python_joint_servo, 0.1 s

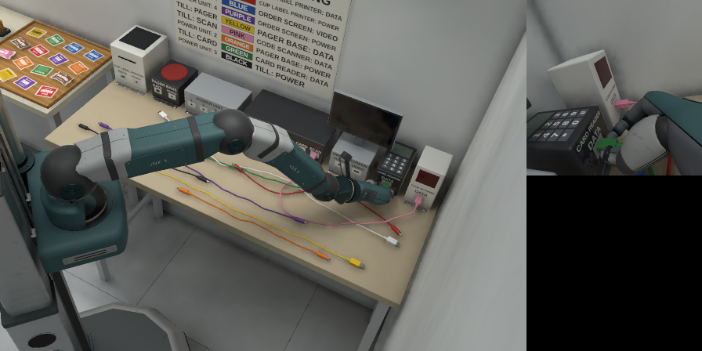R joints 5 76 64 -25 70, 865 -30 891, 68 51 -53, 60 -80 -1, 2, tips 14 37 123, 15 62 126, 7 45 63. Torso joints 711. Base. Camera 103 -826 2039, 29 61 -74, 93 -36 6
arm.servo_j([0.082, 1.331, 1.119, -0.434, 1.224])
arm.gripper.move(0.002)
arm.move_thumb(0.014, 0.037, 0.123)
arm.move_index(0.015, 0.062, 0.126)
arm.move_middle(0.007, 0.045, 0.063)
torso.move(0.711)
base.move(0.000, 0.000, 0.000)

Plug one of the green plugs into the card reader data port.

arm.servo_j([0.072, 1.342, 1.095, -0.424, 1.225])
arm.gripper.move(0.001)
arm.move_thumb(0.021, 0.069, 0.106)
arm.move_index(0.023, 0.025, 0.107)
